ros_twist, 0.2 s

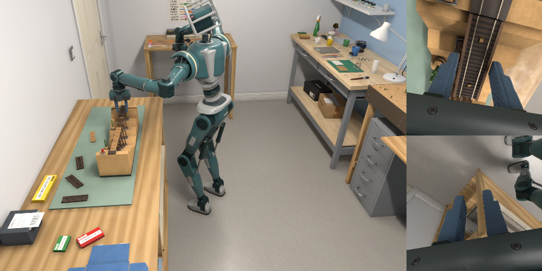R 361 -201 203, -1 0 -100, -100 1 1, 22. L 249 562 159, 0 0 -100, -81 -58 0, 40. Base. Camera -1003 1743 1047, 43 -72 -54, -86 -51 0

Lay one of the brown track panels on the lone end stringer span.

right_twist: {linear: {x: 0.000, y: 0.000, z: 0.000}, angular: {x: 0.00, y: 0.00, z: 0.00}}
right_gripper: {position: 0.022}
left_twist: {linear: {x: 0.000, y: 0.000, z: 0.000}, angular: {x: 0.00, y: 0.00, z: 0.00}}
left_gripper: {position: 0.050}
cmd_vel: {linear: {x: 0.000, y: 0.000}, angular: {z: 0.00}}
